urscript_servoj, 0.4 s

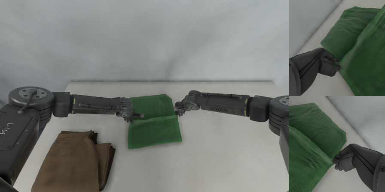R joints 74 40 -110 84 58 -42 55, 546 -194 861, -24 -1 -97, 96 15 -24, 0, tips 19 45 101, 18 52 108, 4 32 99, -11 38 102, -23 40 92. L joints 75 25 -114 89 50 -55 81, 503 70 858, -27 2 -96, -96 6 27, 0, tips 14 -41 101, 18 -48 105, 6 -45 105, -11 -41 102, -23 -43 92. Torso joints 832. Base. Head 0 49. Camera 133 -1 1499, 66 0 -75, 0 -100 0
servoj([1.2863, 0.6959, -1.9185, 1.4602, 1.0084, -0.7301, 0.9584]) # right
rq_move(255) # right
set_thumb([0.019, 0.045, 0.101]) # right
set_index([0.018, 0.052, 0.108]) # right
set_middle([0.004, 0.032, 0.099]) # right
set_ring([-0.011, 0.038, 0.102]) # right
set_little([-0.023, 0.040, 0.092]) # right
servoj([1.3078, 0.4292, -1.9849, 1.5517, 0.8767, -0.9515, 1.4159]) # left
rq_move(255) # left
set_thumb([0.014, -0.041, 0.101]) # left
set_index([0.018, -0.048, 0.105]) # left
set_middle([0.006, -0.045, 0.105]) # left
set_ring([-0.011, -0.041, 0.102]) # left
set_little([-0.023, -0.043, 0.092]) # left
set_torso([0.832])
set_base([0.000, 0.000, 0.0000])
set_head([-0.0002, 0.8498])

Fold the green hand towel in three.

servoj([1.2380, 0.6039, -1.9260, 1.2965, 1.0808, -0.7034, 0.8746]) # right
set_thumb([0.019, 0.073, 0.079]) # right
set_index([0.015, 0.020, 0.092]) # right
set_middle([0.004, 0.033, 0.099]) # right
servoj([1.2662, 0.3754, -2.0044, 1.4097, 0.9379, -0.8811, 1.3417]) # left
set_thumb([0.018, -0.069, 0.081]) # left
set_index([0.016, -0.026, 0.094]) # left
set_middle([0.004, -0.035, 0.099]) # left
set_ring([-0.011, -0.042, 0.102]) # left
